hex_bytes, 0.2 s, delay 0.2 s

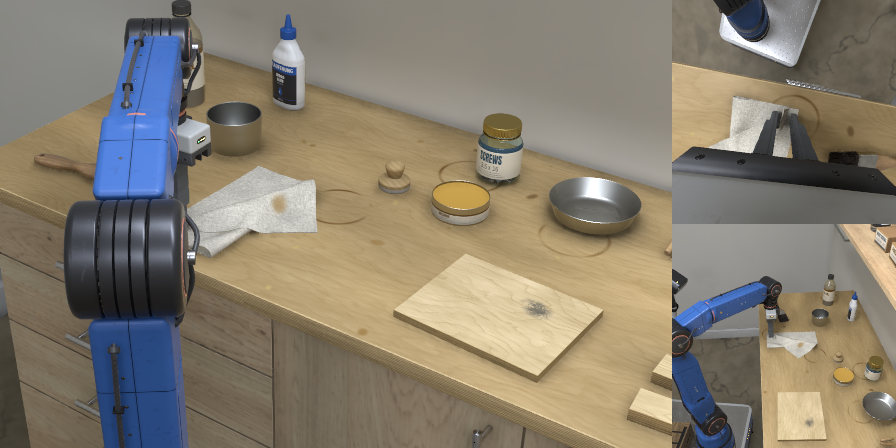R -232 874 1431, 0 100 -1, -85 1 52, 22. Camera 895, 1 52 85, 100 -2 0

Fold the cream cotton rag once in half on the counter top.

76A7306FF7F880896BC58
